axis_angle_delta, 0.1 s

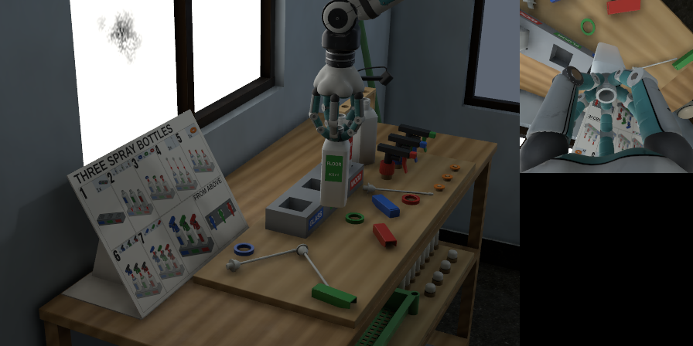R 589 92 254, 0 0 -100, 38 93 0, 20, tips 0 -18 145, 17 -6 146, 11 15 145, -11 14 145, -18 -6 145. Base. Camera -51 1645 882, 43 -81 -40, -88 -47 1

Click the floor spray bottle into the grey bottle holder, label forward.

position: 2.5 -3.1 0.5; rotation: 0.00 0.01 1.00 21.5; gripper: 0.6; thumb: 0.0 1.8 -1.1; index: -2.4 1.0 -1.7; middle: -1.5 -2.2 -1.8; ring: 1.5 -2.2 -1.8; little: 2.5 0.6 -1.6
base: 0.0 0.0 0.0
